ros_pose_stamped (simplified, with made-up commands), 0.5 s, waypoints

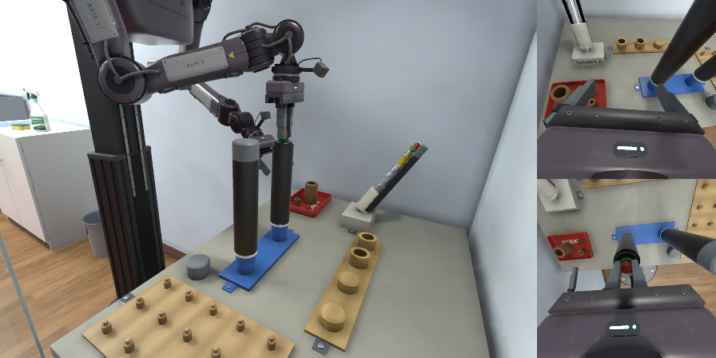R 465 -57 304, 1 0 -100, -25 -97 0, 18. L 419 85 170, 75 -34 -57, -41 -91 0, 110. Base. Camera 617 -699 420, -27 90 -34, 96 29 3
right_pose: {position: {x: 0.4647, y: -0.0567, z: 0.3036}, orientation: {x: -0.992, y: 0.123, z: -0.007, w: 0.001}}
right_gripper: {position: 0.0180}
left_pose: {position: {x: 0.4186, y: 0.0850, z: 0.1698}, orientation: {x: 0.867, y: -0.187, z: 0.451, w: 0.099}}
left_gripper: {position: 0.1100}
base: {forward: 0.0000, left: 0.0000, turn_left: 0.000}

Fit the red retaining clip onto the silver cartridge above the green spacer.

right_pose: {position: {x: 0.4649, y: -0.0571, z: 0.3002}, orientation: {x: -0.992, y: 0.123, z: -0.003, w: 0.000}}
right_gripper: {position: 0.0000}
left_pose: {position: {x: 0.4199, y: 0.0849, z: 0.1696}, orientation: {x: 0.867, y: -0.188, z: 0.450, w: 0.098}}
base: {forward: -0.0001, left: 0.0000, turn_left: 0.000}
